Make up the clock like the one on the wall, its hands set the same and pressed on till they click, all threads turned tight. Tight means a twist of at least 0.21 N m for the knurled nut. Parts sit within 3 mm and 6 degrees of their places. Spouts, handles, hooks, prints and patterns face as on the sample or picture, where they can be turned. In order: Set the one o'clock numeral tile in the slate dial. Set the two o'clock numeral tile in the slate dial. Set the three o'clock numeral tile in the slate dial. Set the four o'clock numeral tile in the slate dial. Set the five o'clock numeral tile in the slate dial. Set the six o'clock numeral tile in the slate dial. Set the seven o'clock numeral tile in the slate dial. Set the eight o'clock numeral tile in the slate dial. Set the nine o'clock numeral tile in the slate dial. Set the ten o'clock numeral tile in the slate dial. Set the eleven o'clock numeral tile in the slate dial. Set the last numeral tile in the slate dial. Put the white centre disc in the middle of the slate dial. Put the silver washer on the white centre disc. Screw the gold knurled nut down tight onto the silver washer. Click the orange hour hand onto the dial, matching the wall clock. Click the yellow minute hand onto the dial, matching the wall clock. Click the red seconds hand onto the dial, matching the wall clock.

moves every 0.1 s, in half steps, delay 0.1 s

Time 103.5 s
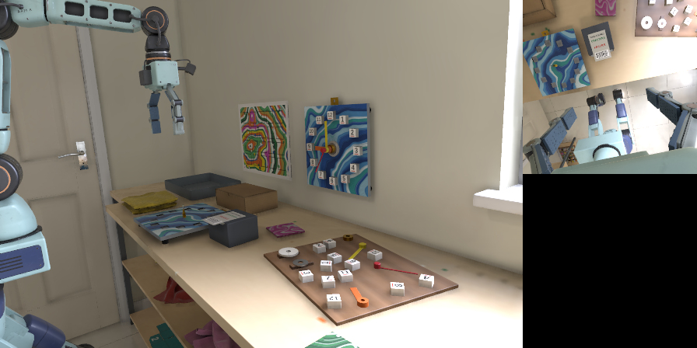C510 R436514495500600500561500421138e354442466

hold
B500499500
B501496500
B503493499
B504489499
B505486499
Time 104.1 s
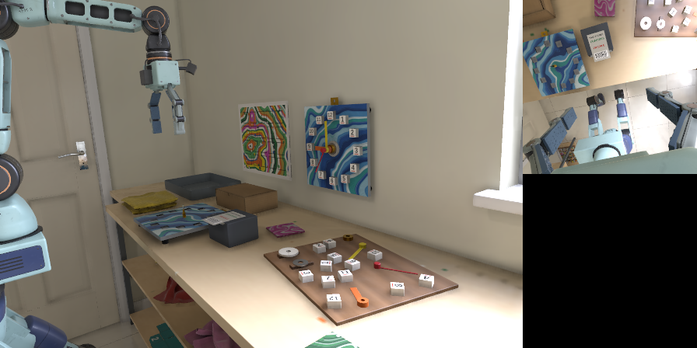C510 R437514495500600500561500421138e355442465

B506482498
B508479498
B509476498
B510473498
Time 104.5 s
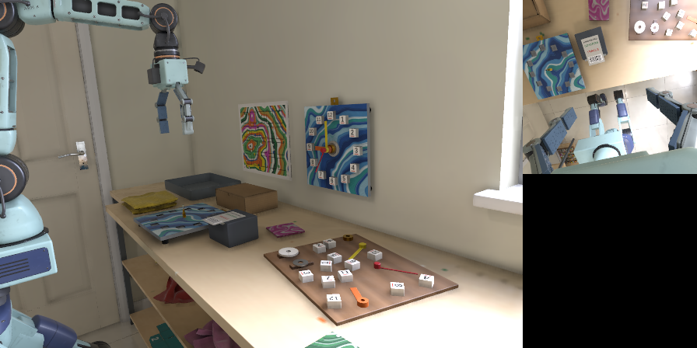C510 R444514490500600500560500420138e362442460

B510471497
B511469497
B512466497
B513465497
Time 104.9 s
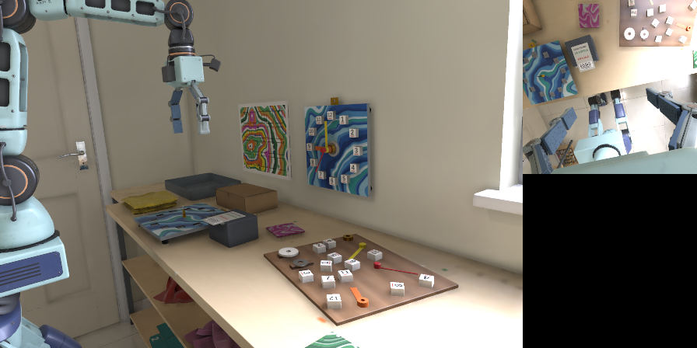C510 R456514481500600500560500420138e373442453

B513463497
B513463497
B513462496
B514461496
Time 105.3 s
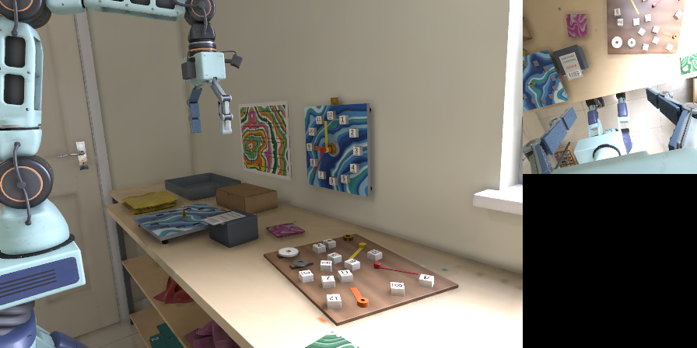C510 R470514471500600500559500419138e387442443

B514461497
B514461497
B513462497
B513464497
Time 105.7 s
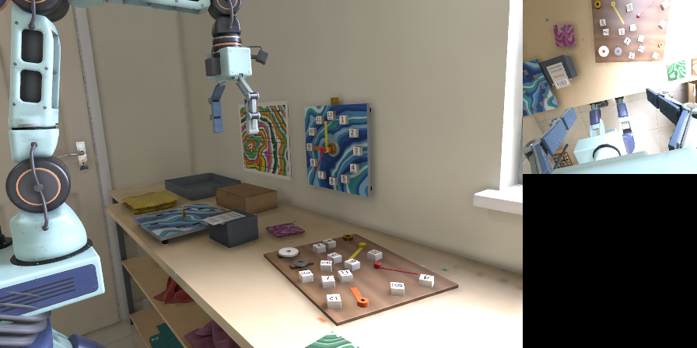C510 R485515459500600500558500419138e402442433

B513465497
B512467496
B511468497
B510470497
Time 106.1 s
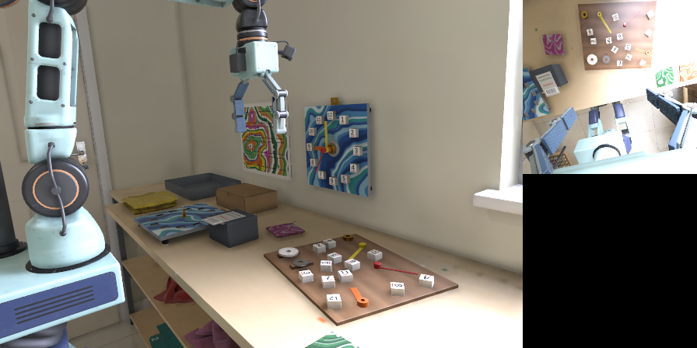C510 R499515449500600500557500418138e416442423

B510473498
B509476498
B508479498
B506482498
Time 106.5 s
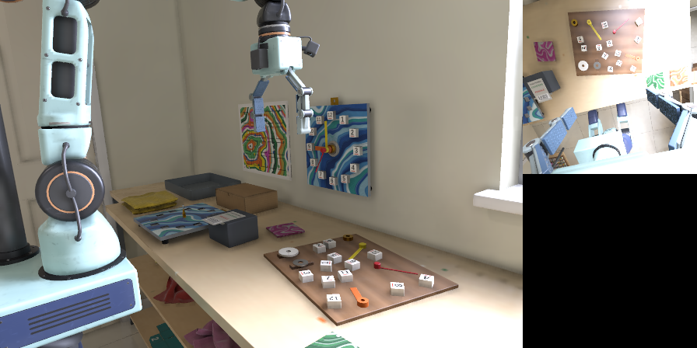C510 R510514441500600500557500418138e426442415

B505485499
B504488499
B503492499
B502496499
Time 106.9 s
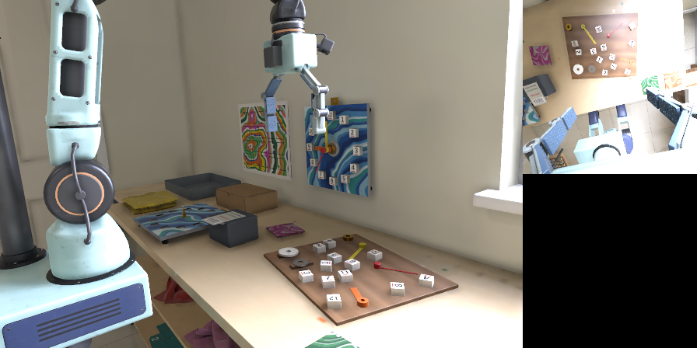C510 R516514436500600500556500417138e432442411

hold
hold
hold
hold
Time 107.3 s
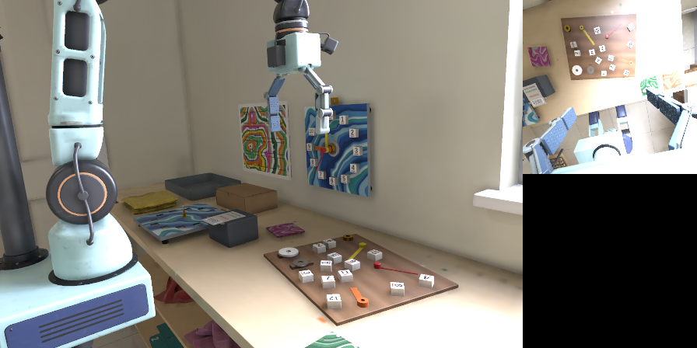C510 R517514435500600500556500417138e433442410

R514504514500498500460
R530508532500494500460
R545526549500484500460
R551546555500474500460
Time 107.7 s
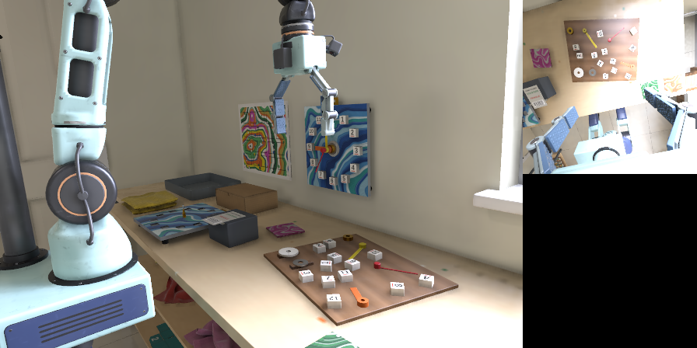C510 R521516440500600500559500419128e436442412

R551576555500466500460
R545600549500462500460
R534614538501458498460
R524620527501458498460
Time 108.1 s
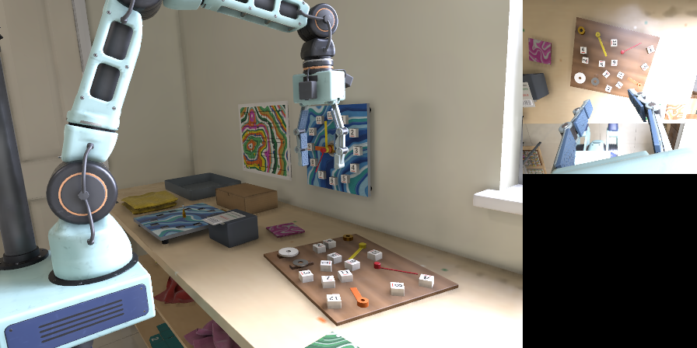C510 R530531450499600499575500434079e450447420

R516626518501458498473
R511622512501460498500
R505612507501464498500
R503594503501470498500
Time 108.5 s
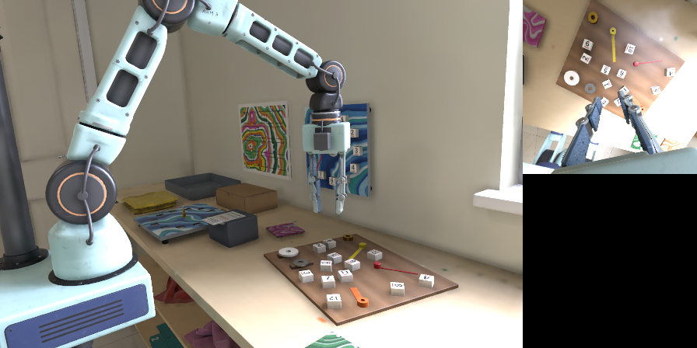C510 R535560455499600499593501464037e461452425

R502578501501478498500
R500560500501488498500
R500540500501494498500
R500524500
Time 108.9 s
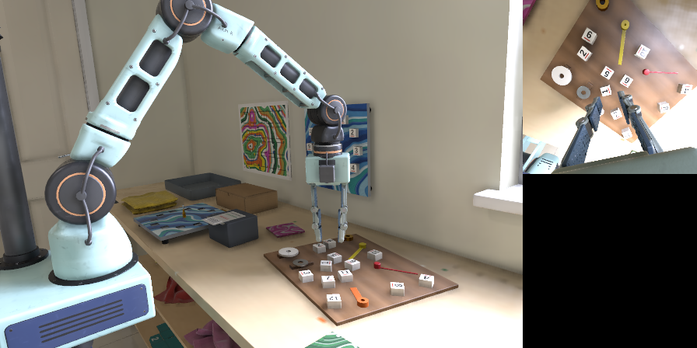C510 R535576455499600500597500478037e468457427

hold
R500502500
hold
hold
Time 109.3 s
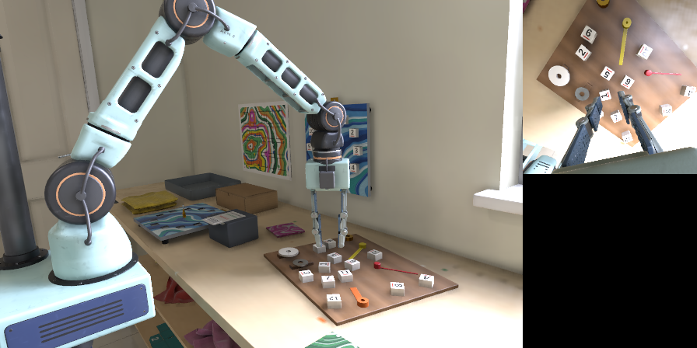C510 R535578455500600500598500478037e469458427

hold
R485502490
R470506480
R466514478500502500500
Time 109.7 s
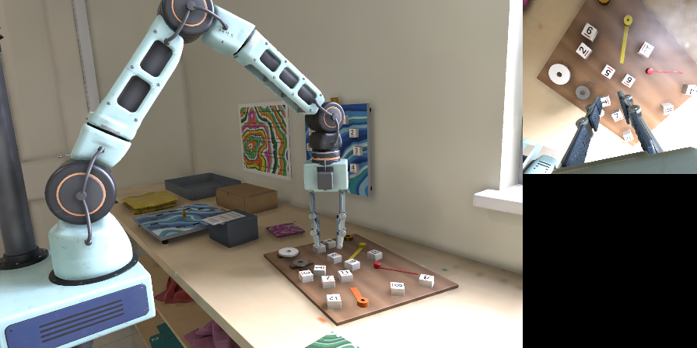C510 R533579454500600500598500478037e469457426

R473524483500504500500
R485524490
R495518496
R500510500
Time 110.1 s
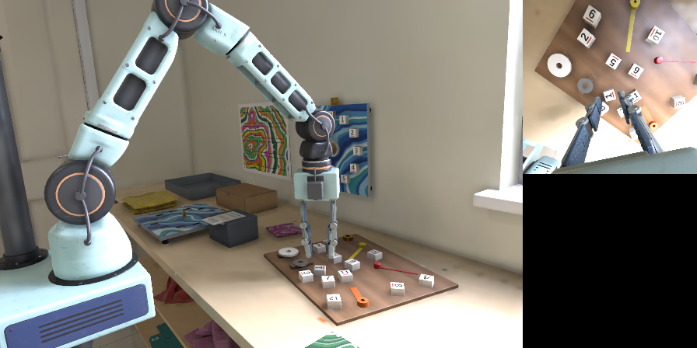C510 R528583451500600500597500476037e467456425

hold
hold
R498510499
R497522497
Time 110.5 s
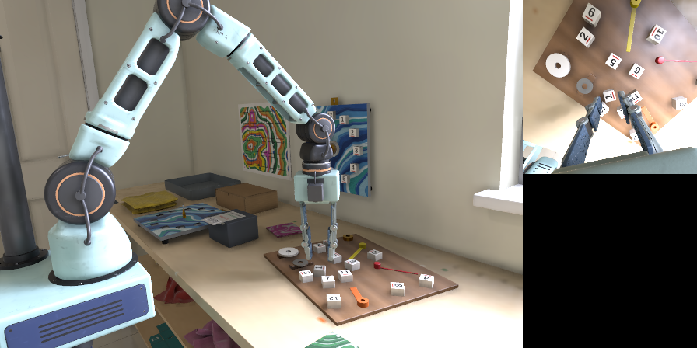C510 R528584451500600500597500476037e467456425

R497530497
R498528499
R500522500
R501514498
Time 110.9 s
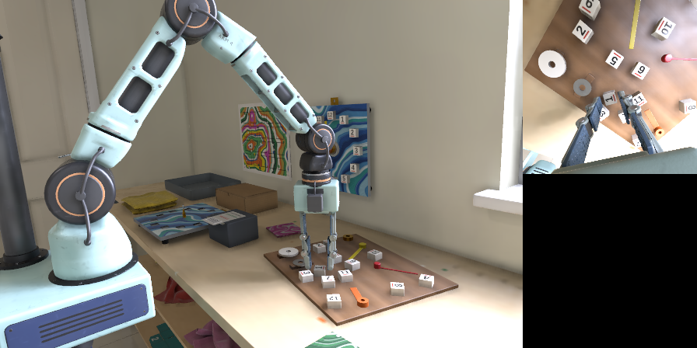C510 R528590450500600500597500476037e470458426

R501508498
R500502500500500500463
hold
R500500500
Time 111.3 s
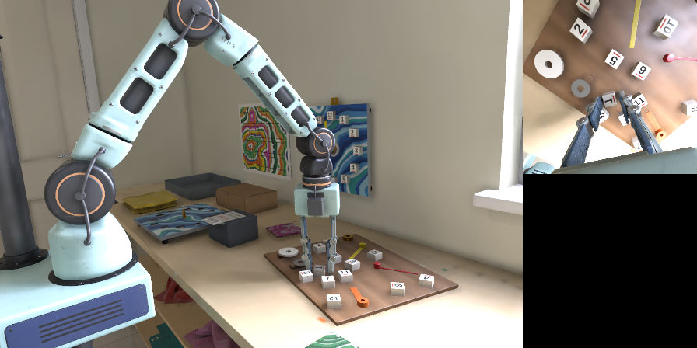C510 R528591450500600500597500476032e471459427

hold
hold
hold
R500498500
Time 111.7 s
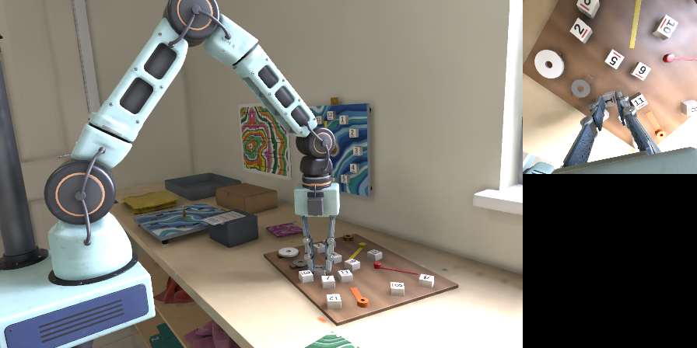C510 R528591450500600500597500476024e471459427

R500480500
R499456502500502500500
R494430511500508500500
R487414523500516500500
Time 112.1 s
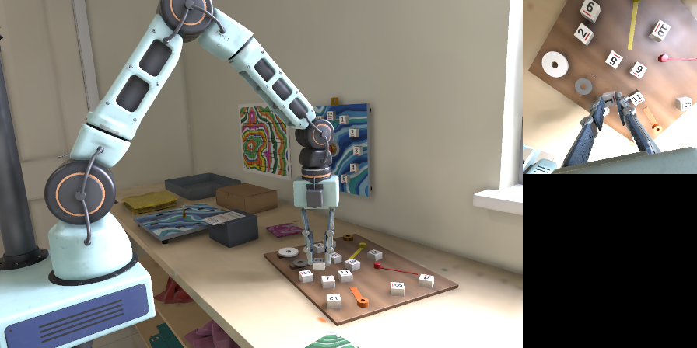C510 R528585451500600500597500475024e469457426

R468418552499532502500
R448434579499548502500
R436460600499556502500
R431482606500560500500
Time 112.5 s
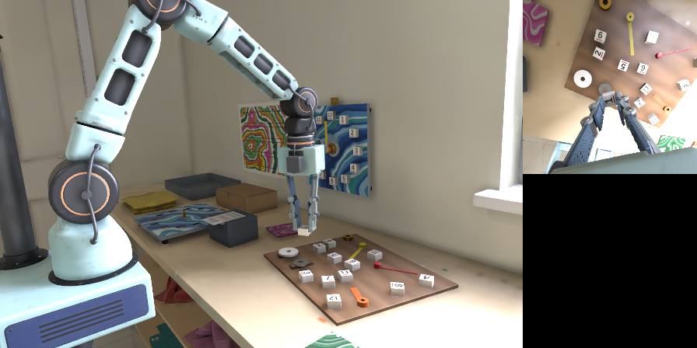C510 R519569464500600500586500449024e457451427

R433496608500562500500
R430500608502562501500
R430502608502562501500
R430500608502562501500
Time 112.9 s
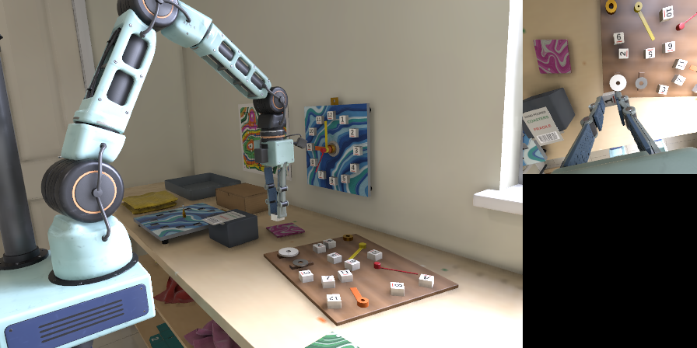C510 R504567487500600499555499416024e450451436

R430500611502562501500
R431500609501562498500
R429502612501564498500
R429502610501562498500
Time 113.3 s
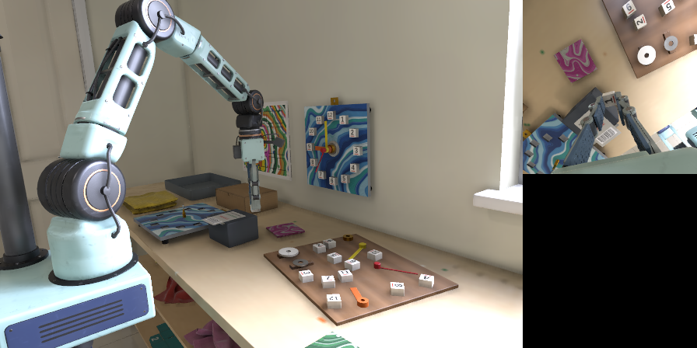C510 R488567511500600499510499401024e445454447

R431500606503560500500
R430500608502562501500
R430500608502562501500
R431502609501562498500
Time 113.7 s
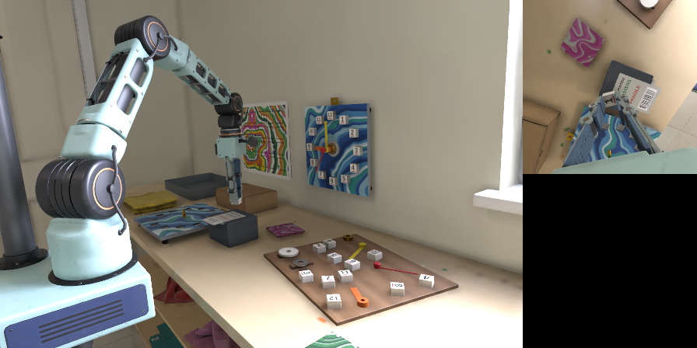C510 R472567535500600499465499406024e438462461

R431506606501562498500
R432514605503560500500
R441526591503548500500
R451538576503534500500
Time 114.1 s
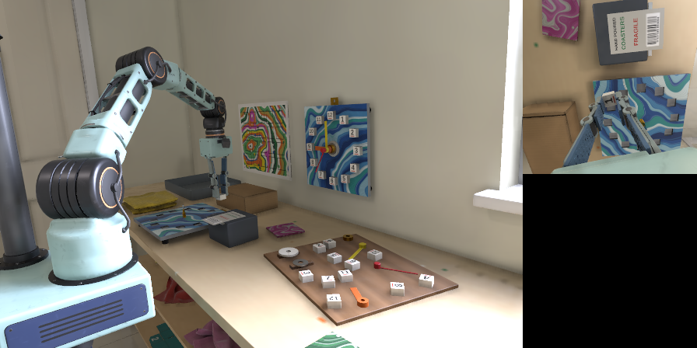C510 R459569555500600499431499428024e431475476

R468546552503520500500
R484548529502510501500
R496536512502504501500
R500524503
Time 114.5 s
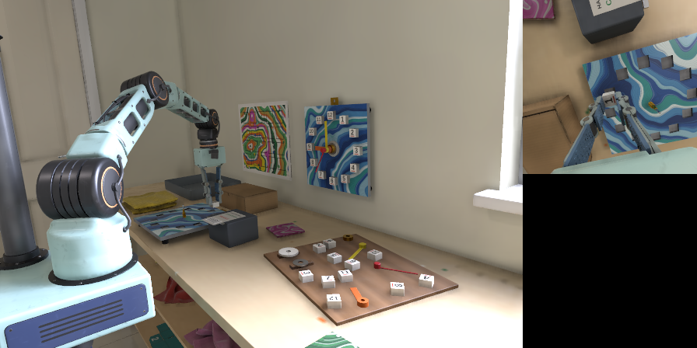C510 R451579567500600499419499441024e428488485

hold
hold
hold
hold
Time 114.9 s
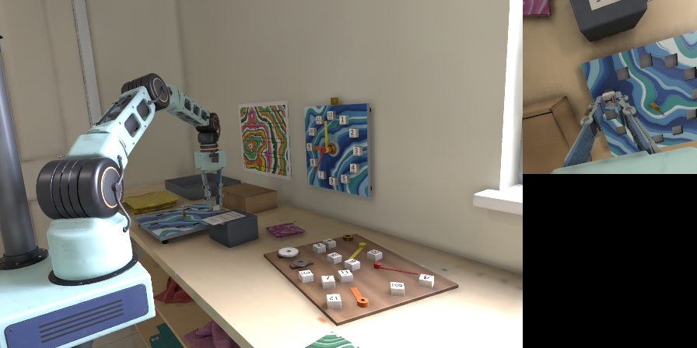C510 R451581567500600500419500441024e428489486

R497508497
R497514495500498500500
R497514497
R500512500
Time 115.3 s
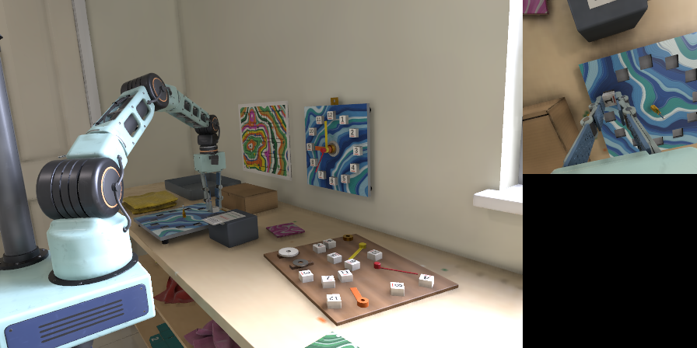C510 R451583567500600500419500441024e428489486

R500512500
R500510500
R500508500
R500510500
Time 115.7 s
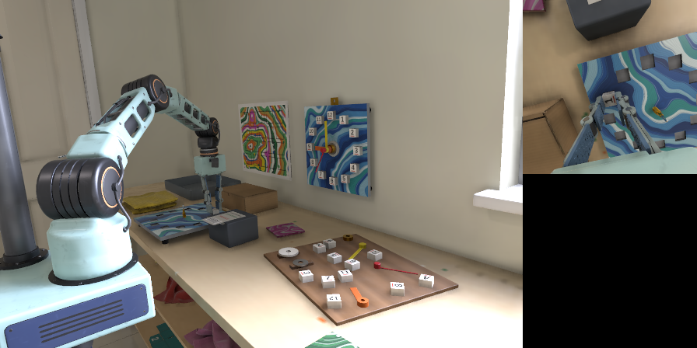C510 R451585567500600500419500441024e428490486

R500518500
R500524500
R500528500
R500532500
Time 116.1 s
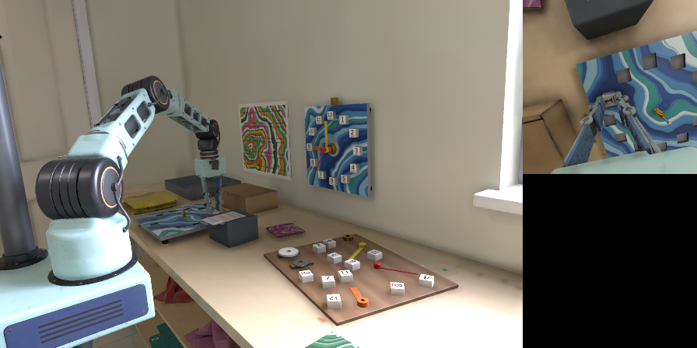C510 R451587567500600500419500441024e428491487

hold
hold
R500516500
R500504500500500500512
R500500500
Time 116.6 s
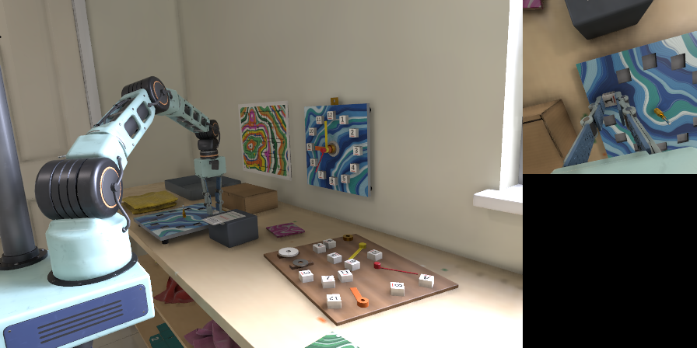C510 R451587567500600500419500441024e428491487

hold
hold
R500496500
R500478500
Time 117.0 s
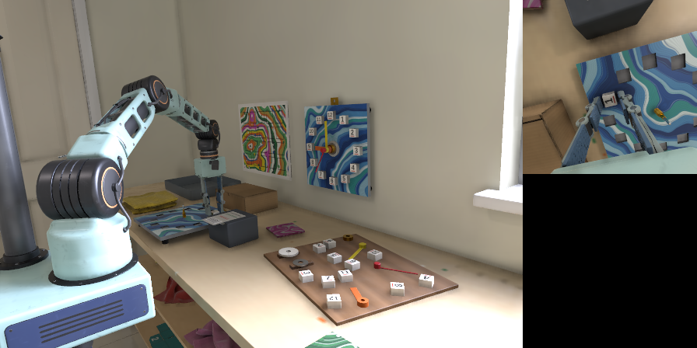C510 R451587567500600500419500441036e428491487

R504456495500498500500
R517438483500492500500
R536432462500486500500
R561444438500474500500
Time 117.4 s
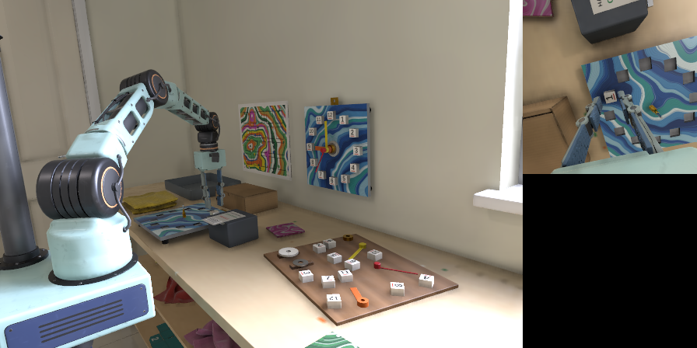C510 R452579565500600500421500439036e428486484

R580464418500462500500
R588484412497458500500
R590494408497458500500
R590498408499456502500
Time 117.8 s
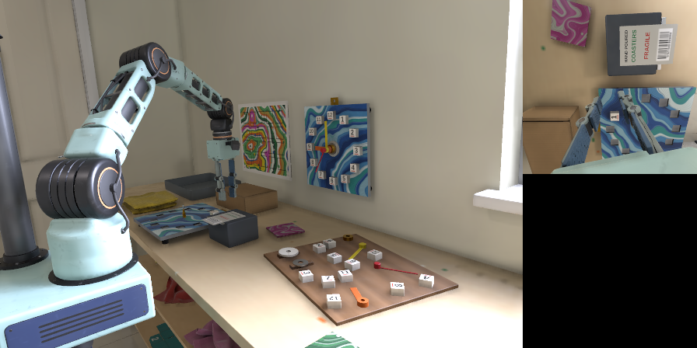C510 R468570549500600500439500421036e435472473

R590498406500456500500
R589500407498458499500
R590500406498456499500
R591500407498456499500
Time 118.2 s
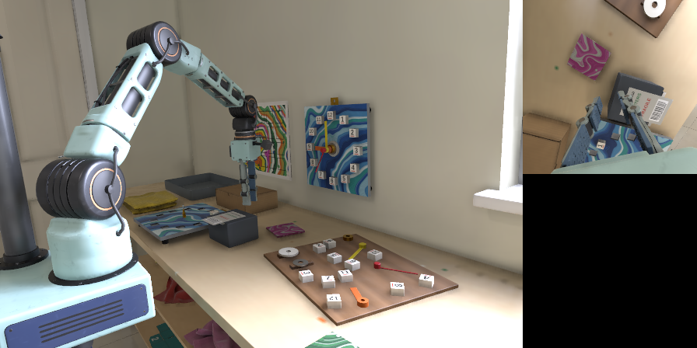C510 R488570529500600501467501406036e445464462

R590500408499456502500
R591502407499456502500
R591502407498456499500
R587504409498458499500
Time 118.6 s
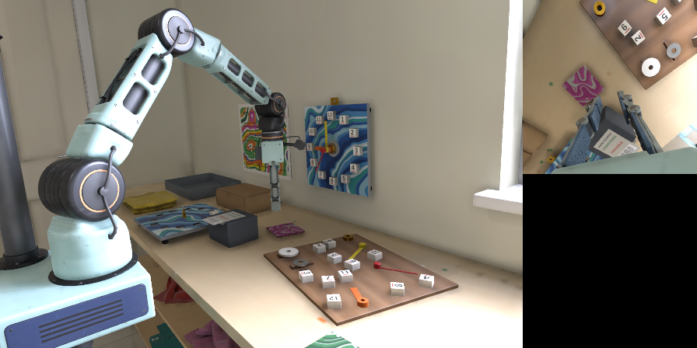C510 R508570509500600500500500400036e455461452

R585512412500460500500
R576528420500464500500
R563540435498472499500e539518488
R541546459498482499500e530520501
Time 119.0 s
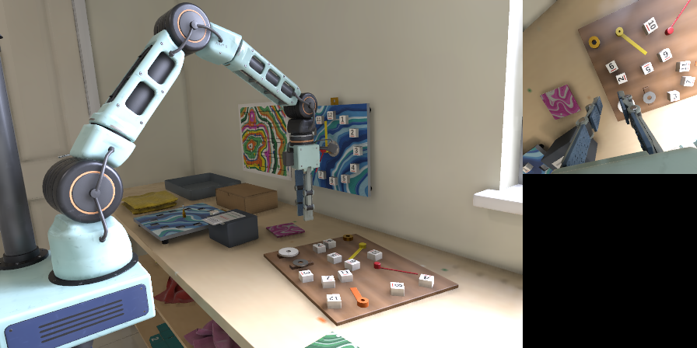C510 R524572492500600500526501404036e465462444

R522548476500490500500
R509538489
R503524497
R500510500
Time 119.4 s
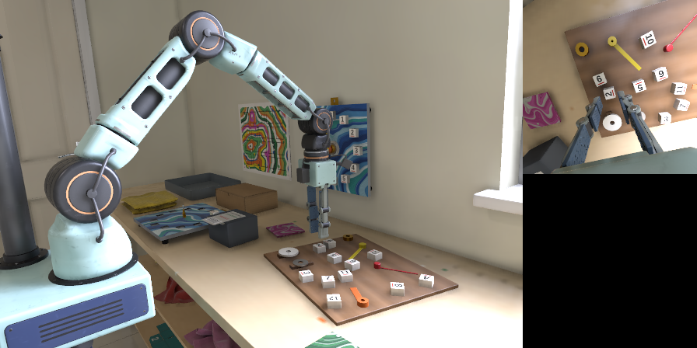C510 R532583484499600500538501408036e470466444

hold
hold
R500510500
R500522500498502499500
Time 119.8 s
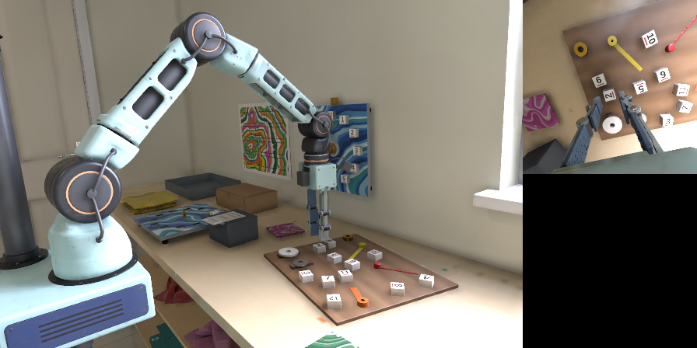C510 R532584484500600500538500408036e471466444

R500528500
R499526502
R500522500
R500516500
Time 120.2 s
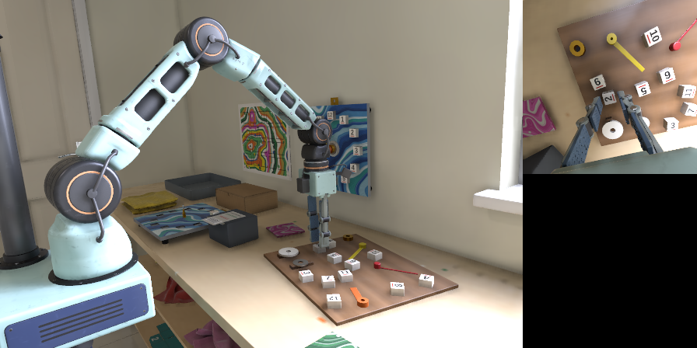C510 R532589484500600499537499407036e472468446

hold
R500502500500500500463
hold
hold
